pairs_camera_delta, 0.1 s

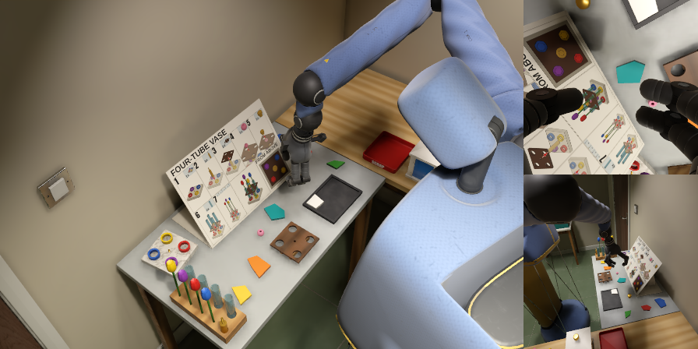R 85 -19 1693, -15 51 84, 28 84 -46, 53, tips 0 -39 164, 15 37 164, -15 37 164. Base. Camera 1460, -5 -66 -75

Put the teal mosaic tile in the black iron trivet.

position x=-8 y=+17 z=+14 rotation rx=+0.9 ry=-9.4 rz=-17.2 grip=+1 thumb thumb_x=+0 thumb_y=-1 thumb_z=+0 index index_x=+0 index_y=+0 index_z=+0 middle middle_x=+0 middle_y=+0 middle_z=+0 | base forward=+0 left=+0 turn_left=+0.0
